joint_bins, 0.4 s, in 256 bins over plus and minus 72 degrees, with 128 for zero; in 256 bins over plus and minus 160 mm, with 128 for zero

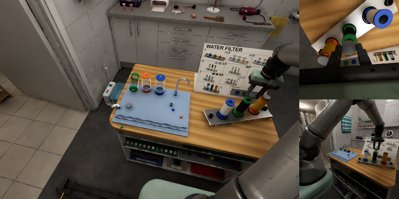R joints 40 37 28 85 -18 63 1, 577 -215 187, 0 0 -100, 17 99 0, 34. Torso joints 506. Base. Camera 7 167 713, 63 14 -77, 22 -98 0

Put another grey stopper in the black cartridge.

128 129 127 129 128 126 128 69 128 128 128 128
